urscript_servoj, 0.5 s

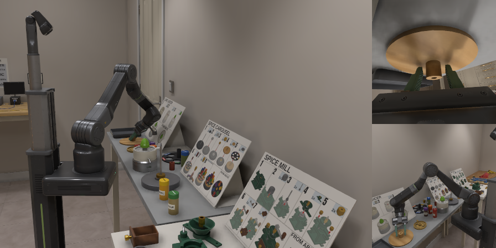R joints -67 60 62 47 67 67, 201 591 29, -62 25 -74, -39 -92 1, 48. Torso joints 491. Camera 474 -1651 641, 3 97 -22, 100 -3 2
servoj([-1.1623, 1.0445, 1.0899, 0.8118, 1.1737, 1.1675])
rq_move(143)
set_torso([0.491])

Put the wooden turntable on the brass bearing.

servoj([-1.1629, 1.0455, 1.0889, 0.8120, 1.1745, 1.1690])
rq_move(255)
